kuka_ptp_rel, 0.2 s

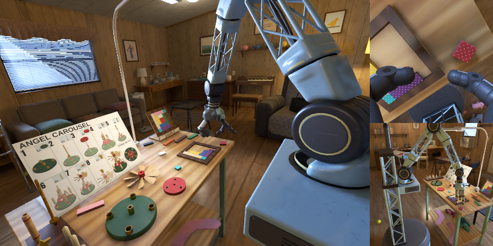R joints 21 29 -9 123 9 21 88, 552 -279 84, 10 -8 -99, -57 -82 1, 47, tips 0 -36 158, 30 125 157, 0 34 160, -30 122 159. Torso joints 471. Base. Camera 91 484 493, 62 -71 -35, -77 -64 -7

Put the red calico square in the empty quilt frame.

PTP_REL {A1 1.62, A2 2.94, A3 -2.01, A4 -3.09, A5 2.81, A6 3.72, A7 3.32}
GRIP(47.8)
